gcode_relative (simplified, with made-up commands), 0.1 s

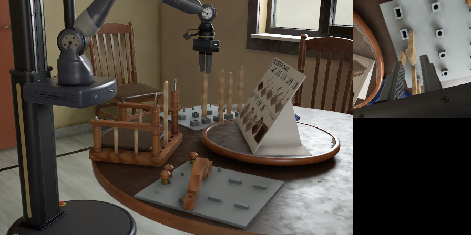R 554 198 232, 0 0 -100, -87 49 0, 26. Base. Camera 1131 -1525 535, -36 89 -27, 93 38 1

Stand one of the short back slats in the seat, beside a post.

G91 G1 X-0.1 Y0.4 Z-11.2
